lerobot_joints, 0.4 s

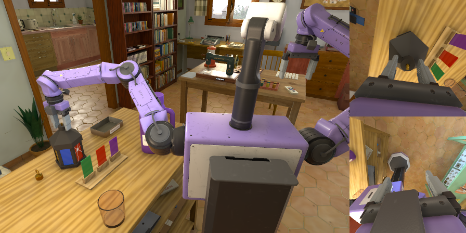R joints 170 52 57 100 27 -155 113, 336 -259 448, 0 0 -100, 0 -100 0, 94. L joints 127 24 -85 76 81 -96 102, 269 724 201, 0 0 -100, -21 -98 0, 51. Torso joints 809. Base. Camera -529 163 706, 88 6 -47, 7 -100 1
{"right_j1.pos": 169.8, "right_j2.pos": 51.5, "right_j3.pos": 57.1, "right_j4.pos": 100.2, "right_j5.pos": 27.3, "right_j6.pos": -155.3, "right_j7.pos": 112.6, "right_grip.pos": 100, "left_j1.pos": 127.1, "left_j2.pos": 23.9, "left_j3.pos": -84.9, "left_j4.pos": 75.8, "left_j5.pos": 80.8, "left_j6.pos": -96.3, "left_j7.pos": 102.5, "left_grip.pos": 55, "t1.pos": 808.9, "forward.pos": 0.0, "left.pos": 0.0, "turn_left.pos": 0.0}

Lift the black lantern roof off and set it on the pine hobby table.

{"right_j1.pos": 169.9, "right_j2.pos": 51.6, "right_j3.pos": 57.1, "right_j4.pos": 100.3, "right_j5.pos": 27.3, "right_j6.pos": -155.3, "right_j7.pos": 112.6, "right_grip.pos": 100, "left_j1.pos": 128.2, "left_j2.pos": 23.7, "left_j3.pos": -85.5, "left_j4.pos": 75.1, "left_j5.pos": 80.4, "left_j6.pos": -97.5, "left_j7.pos": 103.5, "left_grip.pos": 26, "t1.pos": 808.9, "forward.pos": 0.0, "left.pos": 0.0, "turn_left.pos": 0.0}
